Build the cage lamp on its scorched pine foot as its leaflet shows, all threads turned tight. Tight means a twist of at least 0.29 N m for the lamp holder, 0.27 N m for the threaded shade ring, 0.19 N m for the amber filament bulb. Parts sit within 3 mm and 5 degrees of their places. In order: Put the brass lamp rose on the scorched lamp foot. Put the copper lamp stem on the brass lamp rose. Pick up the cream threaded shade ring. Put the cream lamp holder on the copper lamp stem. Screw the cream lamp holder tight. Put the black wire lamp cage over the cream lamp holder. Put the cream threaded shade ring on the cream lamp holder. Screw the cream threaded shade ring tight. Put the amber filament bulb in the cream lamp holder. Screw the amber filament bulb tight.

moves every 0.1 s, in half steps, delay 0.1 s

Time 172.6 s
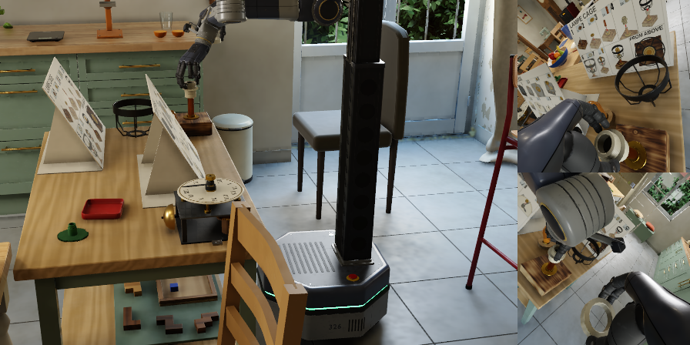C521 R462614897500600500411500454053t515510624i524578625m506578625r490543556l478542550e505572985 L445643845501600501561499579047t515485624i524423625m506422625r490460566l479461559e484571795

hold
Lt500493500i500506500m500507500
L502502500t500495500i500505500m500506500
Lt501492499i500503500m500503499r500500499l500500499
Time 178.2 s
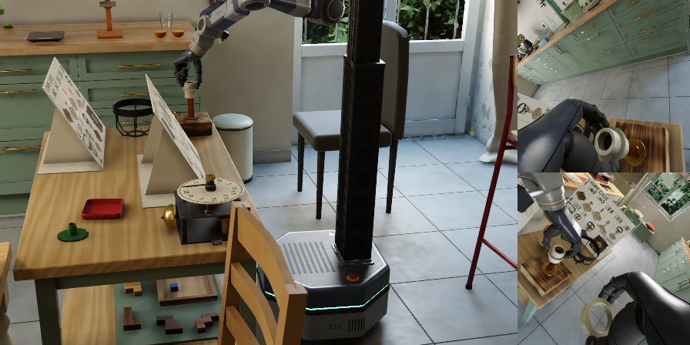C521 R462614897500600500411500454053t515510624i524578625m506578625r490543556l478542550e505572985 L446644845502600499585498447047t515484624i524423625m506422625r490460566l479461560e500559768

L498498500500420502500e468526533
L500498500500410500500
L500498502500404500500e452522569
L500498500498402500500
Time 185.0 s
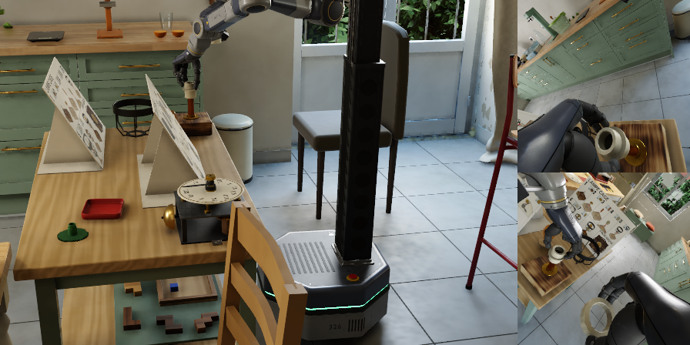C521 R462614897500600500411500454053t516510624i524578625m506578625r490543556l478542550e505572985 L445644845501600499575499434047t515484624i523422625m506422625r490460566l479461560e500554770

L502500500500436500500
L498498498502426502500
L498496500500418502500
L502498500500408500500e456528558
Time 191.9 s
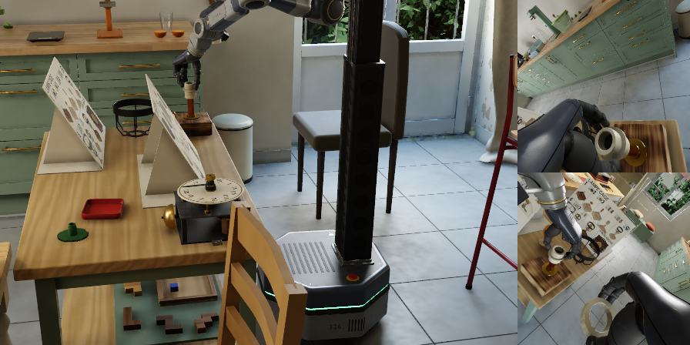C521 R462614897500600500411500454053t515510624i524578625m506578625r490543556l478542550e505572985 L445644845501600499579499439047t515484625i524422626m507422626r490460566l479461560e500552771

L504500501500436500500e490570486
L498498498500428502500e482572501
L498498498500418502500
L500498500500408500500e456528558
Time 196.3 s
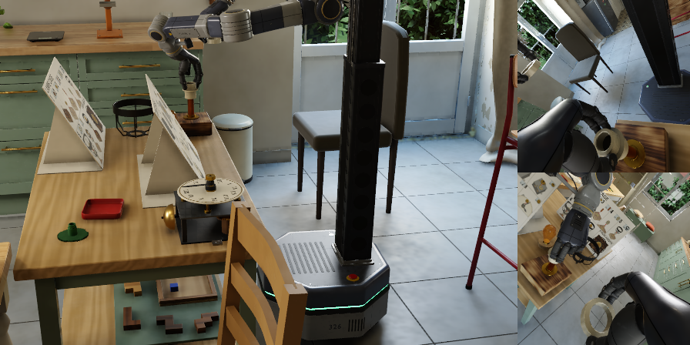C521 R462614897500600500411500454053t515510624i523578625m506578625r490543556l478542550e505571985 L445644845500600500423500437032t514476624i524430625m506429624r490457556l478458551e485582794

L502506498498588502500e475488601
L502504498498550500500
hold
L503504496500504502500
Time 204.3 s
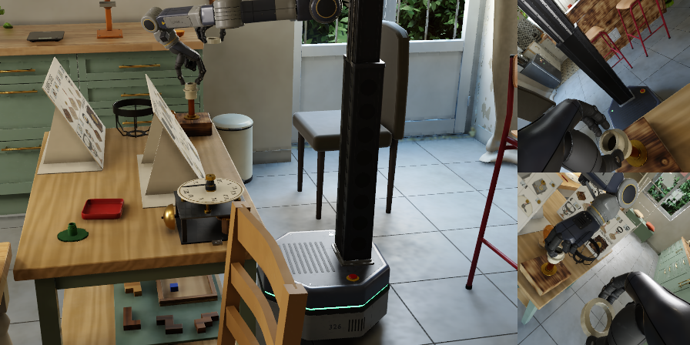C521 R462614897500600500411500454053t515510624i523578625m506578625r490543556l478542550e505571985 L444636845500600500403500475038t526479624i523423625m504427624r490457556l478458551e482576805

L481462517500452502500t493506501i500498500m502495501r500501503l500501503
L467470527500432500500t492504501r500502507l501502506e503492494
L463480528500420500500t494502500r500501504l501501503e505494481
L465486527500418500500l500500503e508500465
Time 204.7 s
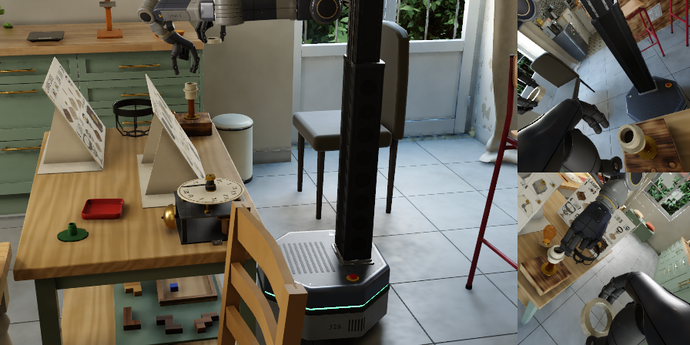C521 R462614897500600500411500454053t515510624i523578625m506578625r490543556l478542550e505571985 L437631851500600499429499430046t517484625i523422625m506423625r490460562l479461556e482574803

L469490525502416502500r500500502l500500502e511502447
L472494524502416502500t499500500e513502443
L474494522502416502500m501499500r500500502l500500502e518494442
L474496522502416502500r500500502
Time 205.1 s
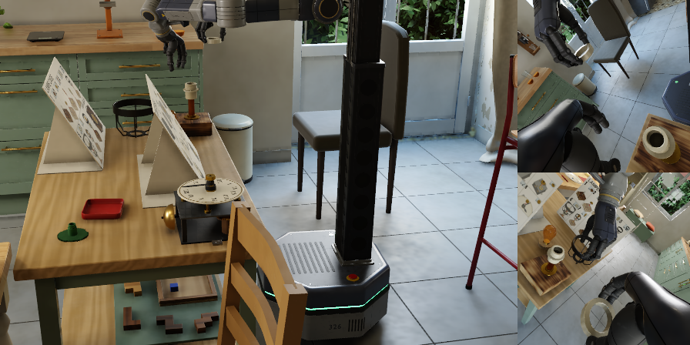C521 R462614897500600500411500454053t515510624i523578625m506578625r490543556l478542550e505571985 L430630857500600498485498401047t515484624i523422625m506422625r490460564l478461559e485573791

L474498522502416502500l501500501
L474498524502416502500e511472473
L474500524502416502500e503452492
L474502524500416502500e500438512
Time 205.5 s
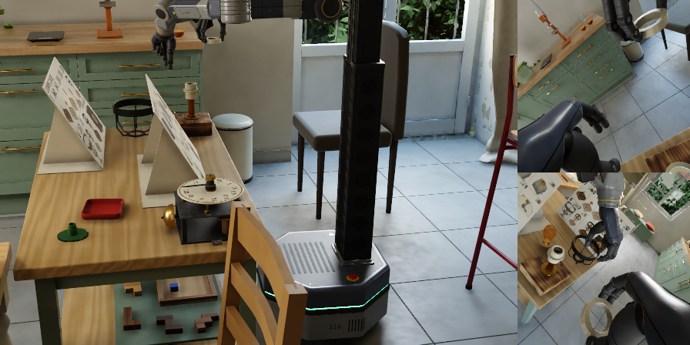C521 R462614897500600500411500454053t515510624i523578625m506578625r490543556l478542550e505571985 L424629861501600499540499409047t515484624i523422625m507422625r490460566l479461559e488566785

Rt500524497i500489499 L473506526500420502500e493426541
L473508528500426502500e491420567
L469514527500428502500e489432591
L465520529500428502500e486468597
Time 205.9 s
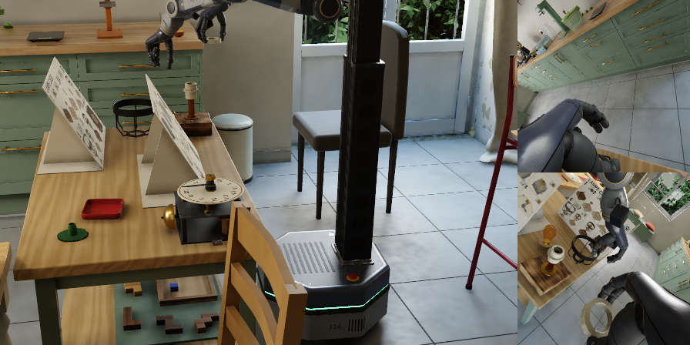C521 R462614897500600500411500454053t513510624i525578626m506578625r490543556l478542550e505571985 L417632867502600499584498446047t515484624i523422625m507422625r490460566l479461559e486550798

L472520524500440502500e486504575
Rt503524497i498489498 L484522513500458502500e489520545
L493516503500476502500e492518525
L500506498e496510510
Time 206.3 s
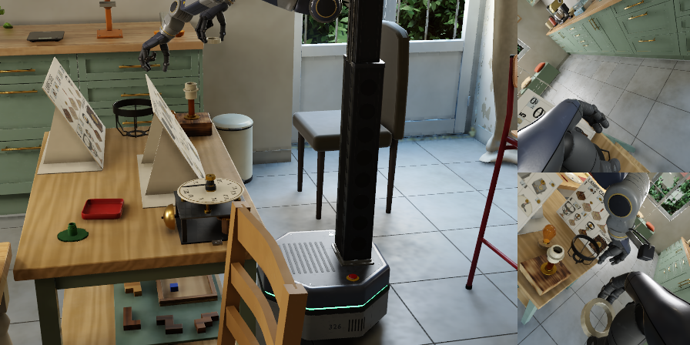C521 R462614897500600500411500454053t514510624i524578625m506578625r490543556l478542550e505571985 L412636871501600500597499478047t515484624i523422625m507422625r490460566l479461559e484552809

hold
hold
L504488487499502504500t500498500i500502500m500502500e501502482
L506480466501502508500t500495500i500505500m500505500e507496457
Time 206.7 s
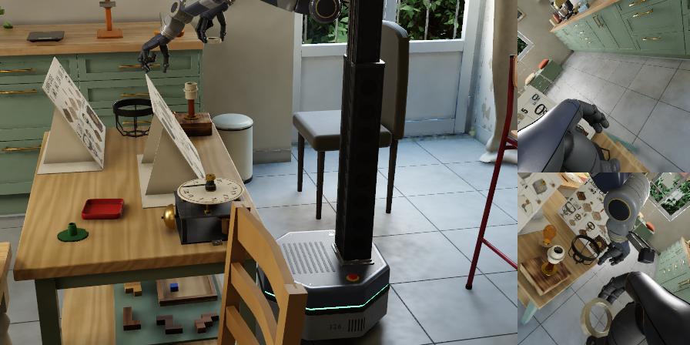C521 R462614897500600500411500454053t514510624i524578625m506578625r490543556l478542550e505571985 L412635870500600500597500477046t515484624i523422625m507422625r490460566l479461559e484552808

L507488436504504513500m500505500e512500429
L508504414505508517500t499495500i500505500m500505500e519508408
L508520402506510523500t499496500i500505500m500505500
L510532402510512528500t500498500i500501500m500502500
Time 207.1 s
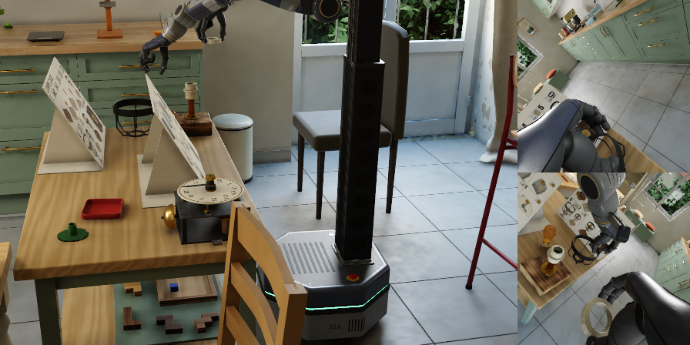C521 R462614897500600500411500454053t514510624i524578625m506578625r490543556l478542550e505571985 L413636853486599503595514473034t515478625i523429625m507429625r490460566l479461559e488552789

L513542407510514528500t501490498i500505499m500505498r500500499l500500499
L513546411510514526500t500497499i500502499m500502499r499500500l500501500
L507552418508510524500t501492498i500505499m500505499r500500498l500500498
L506556428507508519500t500504501i500499501m500498501r500500501l500500501
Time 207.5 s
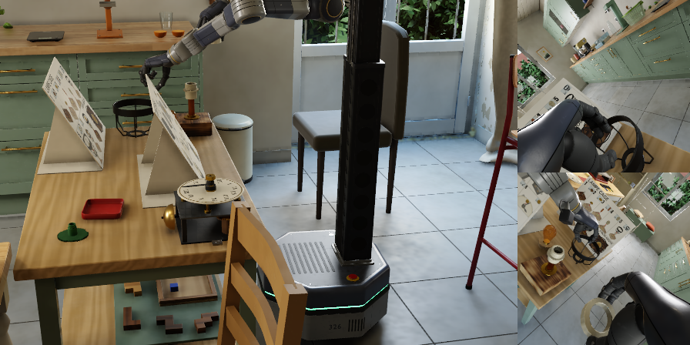C521 R462614896500600500411500454053t514510624i524578625m506578625r490543556l478542550e505571985 L414648832467593513587536466022t516471623i523433624m507434624r490460564l479461558e500573765

L506550454504506513500l500500501
Rt503524497 L503538480
L501520496500500502500
L500506498
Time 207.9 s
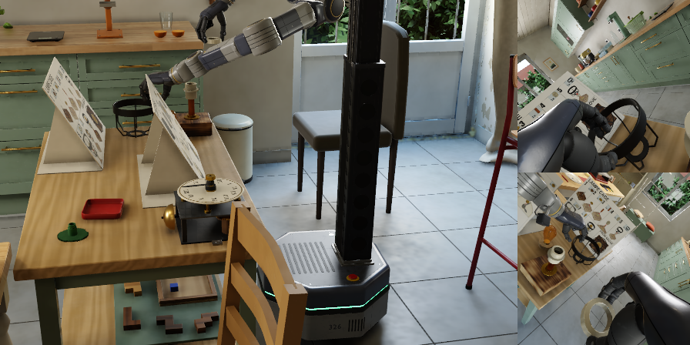C521 R462614897500600500411500454053t515510624i524578625m506578625r490543556l478542550e505571985 L414655828463592515585540465029t515475624i523431626m507430625r490460566l479461560e507587761

hold
hold
hold
Lt500504501i500494501m500498501r500500501
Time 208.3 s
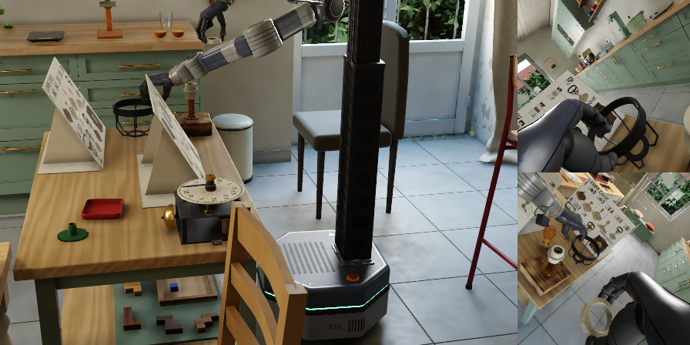C521 R462614896500600500411500454053t515510624i524578625m506578625r490543556l478542550e505571985 L414655828463592515585540465029t515475624i523431626m507430625r490460566l479461560e508588761

Lt499515502i500482502m499489502r500503512l501501504
Lt500527501i499475501m499480503r498488541l501500525
Lt500530498i498471497m498475501r497461553l497476545
Lt500522496m498475498r497435539l491442539
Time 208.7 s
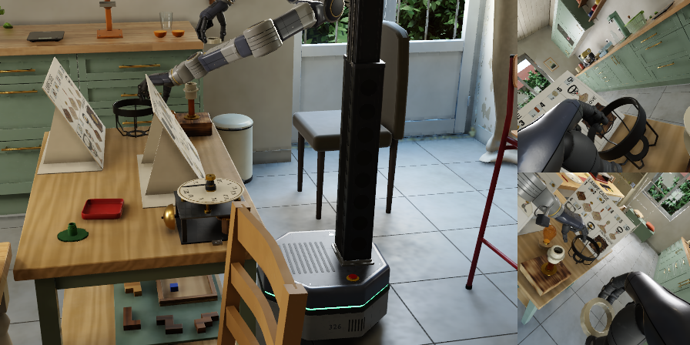C521 R462614897500600500411500454053t515510624i524578625m506578625r490543556l478542550e505571985 L414655828463592515585540465079t515501626i522404627m505411628r488449608l479460588e508588761

Lt500511497m499483497r500453515l493441517
Lr501476500l496460496
Lm500497499r500488498l500486494
Ll500494496
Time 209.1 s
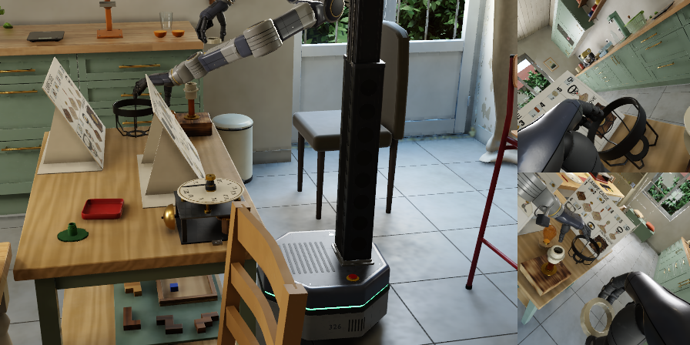C521 R462614897500600500411500454053t515510624i524578625m506578625r490543556l478542550e505571985 L414655828463592515585540465096t515512623i521395624m504394625r488396622l472399604e508588761

hold
Lt500489501i500510501m500506500r500506499l500506503
Lt500483501i500516501m500513500r500512500l500511505
Lt500485501i500514501m500513500r500511500l500511504
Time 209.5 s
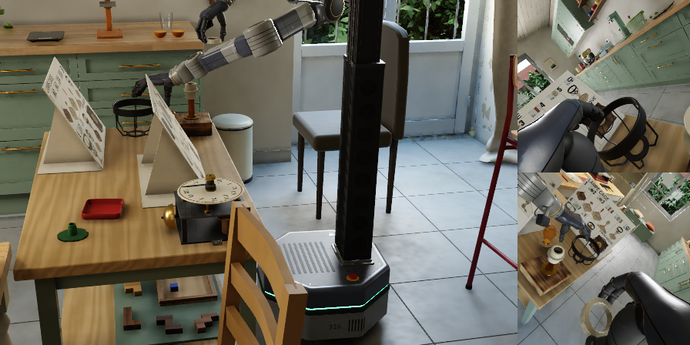C521 R462614897500600500411500454053t515510624i524578625m506578625r490543556l478542550e505571985 L414655828463592515585540465078t515499624i521408625m504403625r488403622l472407608e508588761

Lt500487500i500512500m500512500r500512500l500511502
Lt500486500i500512500m500512500r500511500l500513500
Lt500487500i500511500m500512500r500511500l500512500
Lt500488500i500512500m500512500r500512500l500511500
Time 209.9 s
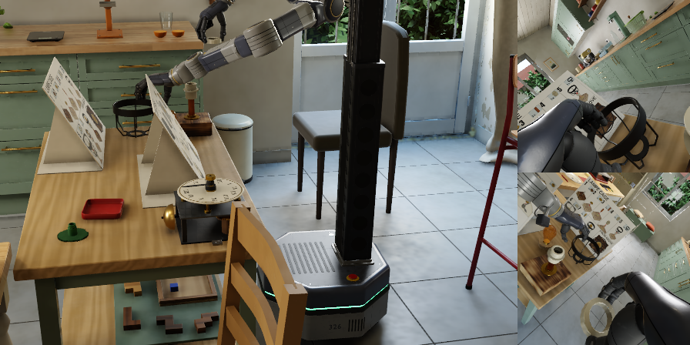C521 R462614897500600500411500454053t515510624i524578625m506578625r490543556l478542550e505571985 L414655828463592515585540465051t515485624i521420625m504416625r488415622l472422609e508588761

Lt500491500i500511500m500512500r500512500l500506500
Lt500498500i500505500m500511500r500511500
Lt500498500i500503500m500505500r500505500
Lt500500499m500499500r500504500
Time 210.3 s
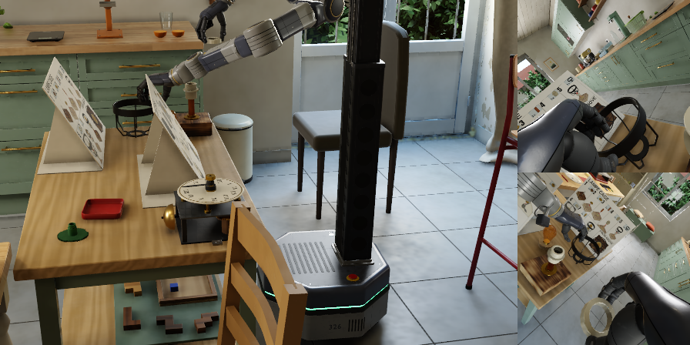C521 R462614897500600500411500454053t515510624i524578625m506578625r490543556l478542550e505571985 L414655828463592515585540465033t515478624i521430625m504429625r488429622l472428609e508588761

Lt500493499i500505499m499500500
Lt500501500i500501500
Lt500496500i500503500m500502500
L502504500t500501500i500499500m501500500
L504518501502500500500i500498500m500501500
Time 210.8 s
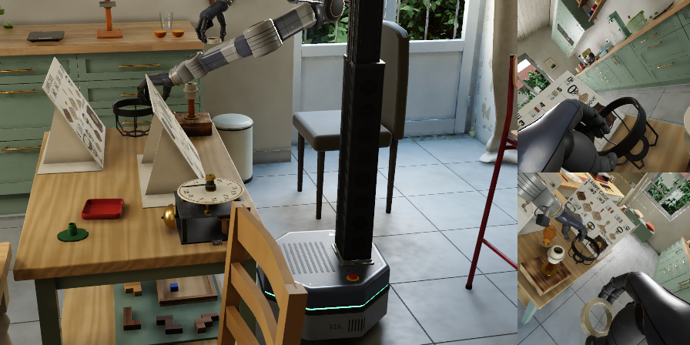C521 R462614897500600500411500454053t515510624i524578625m506578625r490543556l478542550e505571985 L414656828463592515585540465028t515475624i521433625m504429625r488430622l472428609e508588761

L504530501502502502500m500501500
L502530498
L502524500
L502512500t500500501
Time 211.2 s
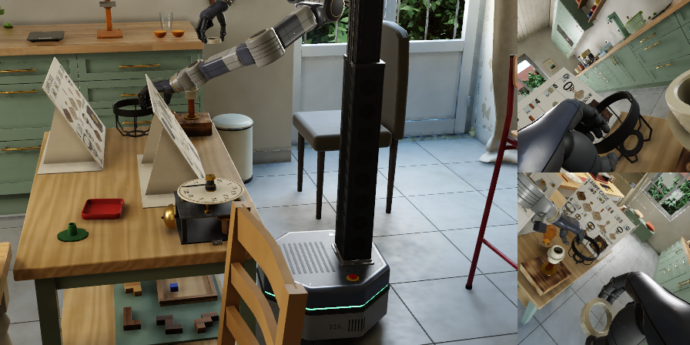C521 R462614896500600500411500454053t515510624i524578625m506578625r490543556l478542550e505571985 L414661828463591516584541464030t515476624i521431625m504430625r488430622l472428609e510596762

hold
hold
Rt501524497
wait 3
L502498502
hold
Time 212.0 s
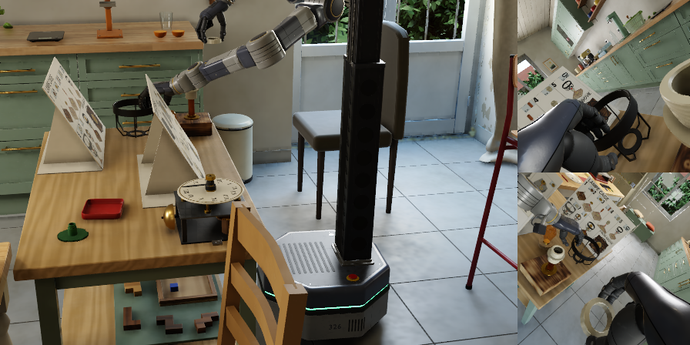C521 R462614897500600500411500454053t515510624i524578625m506578625r490543556l478542550e505571985 L414662828463591516584541464030t515476625i521431625m504430625r488430622l472428609e510596762

hold
hold
hold
Le508516501
Le514528502
